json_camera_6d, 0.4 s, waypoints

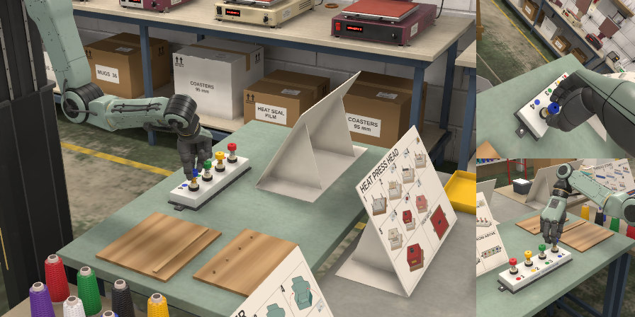R -129 32 1978, 2 90 43, 25 -42 87, 31, tips 20 31 149, 31 81 150, 8 81 150, -13 49 79. Base. Camera 988, -2 -90 -43
{"arm": {"position": [-0.129, 0.032, 1.978], "rotation": [-0.968, -0.090, 0.233, 0.249, -0.425, 0.870], "gripper": 0.031, "thumb": [0.020, 0.031, 0.149], "index": [0.031, 0.081, 0.150], "middle": [0.008, 0.081, 0.150], "ring": [-0.013, 0.049, 0.079]}, "base": [0.000, 0.000, 0.000]}

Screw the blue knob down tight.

{"arm": {"position": [-0.129, 0.032, 1.978], "rotation": [-0.966, -0.095, 0.241, 0.258, -0.424, 0.868], "gripper": 0.020, "thumb": [0.020, 0.037, 0.149], "index": [0.031, 0.074, 0.150], "middle": [0.008, 0.075, 0.150], "ring": [-0.013, 0.048, 0.079]}, "base": [0.000, 0.000, 0.000]}
